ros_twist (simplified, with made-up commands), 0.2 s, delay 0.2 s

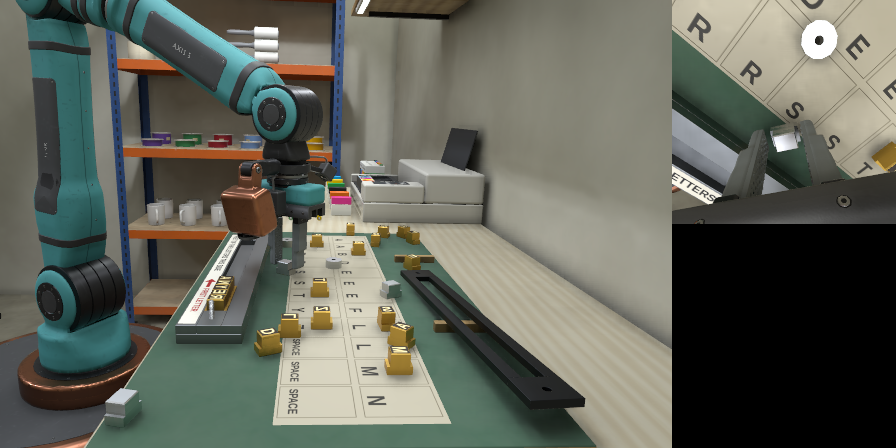R 555 -134 35, 0 0 -100, 94 -34 0, 32. Camera 777 -855 263, -19 96 -22, 98 20 3

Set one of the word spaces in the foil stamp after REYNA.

twist: {linear: {x: 0.000, y: 0.000, z: 0.000}, angular: {x: 0.00, y: 0.00, z: 0.00}}
gripper: {position: 0.000}
